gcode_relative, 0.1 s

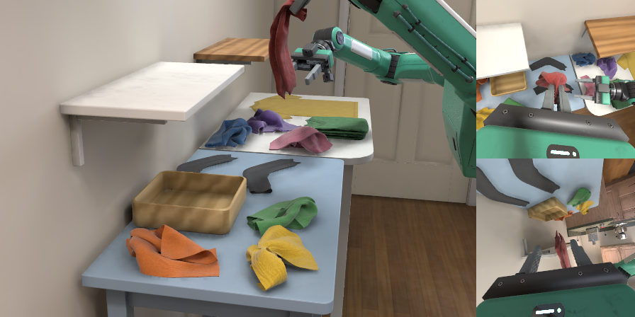R 534 -141 1061, 33 84 -42, -93 37 1, 60. L 528 -17 1254, 57 -23 -79, -37 -93 0, 7. Base. Camera 376 1408 1328, 19 -93 -31, -98 -21 1

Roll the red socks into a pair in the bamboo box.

T1 G91 G1 X3.7 Y6.1 Z-0.3 A0.0 B0.0 C0.0 S57.3
T2 G91 G1 X0.0 Y0.0 Z0.0 A0.0 B0.0 C0.0 S5.9
